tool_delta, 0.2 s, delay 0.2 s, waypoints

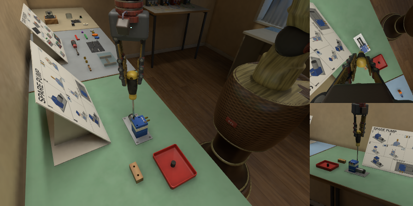R -52 272 428, 1 100 -2, 100 -1 0, 31. Camera 533, 4 66 75, 100 -6 0

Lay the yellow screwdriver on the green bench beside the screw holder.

R498502493499500499471
